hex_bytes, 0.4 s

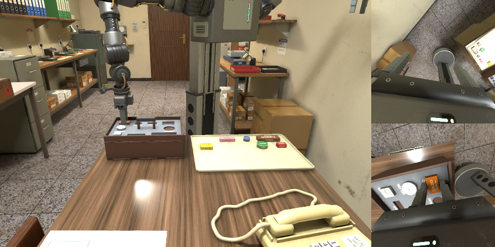R -268 383 982, 0 100 0, -5 0 100, 32. L 817 -78 1254, 0 100 0, -80 0 -60, 110. Base. Camera 489, 0 37 93, 100 0 0

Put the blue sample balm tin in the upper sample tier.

7E77FC7B0800800800A74800800800800800800000800800800
